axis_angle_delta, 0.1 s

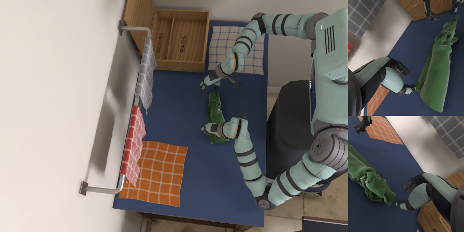R 489 -90 66, -1 0 -100, 97 25 -1, 32, tips 13 17 105, 18 62 105, 4 62 105. L 464 120 68, 0 0 -100, -97 25 0, 32, tips 12 -17 104, 17 -61 105, 3 -62 105. Base. Camera 453 574 1364, 13 -37 -92, -99 -12 -9

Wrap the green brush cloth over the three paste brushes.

right position: 0.0 0.0 0.0; gripper: 3.2; thumb: 0.0 0.0 0.0; index: 0.0 0.0 0.1; middle: 0.0 0.0 0.1
left position: 0.2 -0.2 -0.2; rotation: -0.03 0.01 -1.00 9.0; gripper: 3.2; thumb: 0.0 -0.1 0.0; middle: 0.0 0.1 0.0
base: 0.0 0.0 0.0
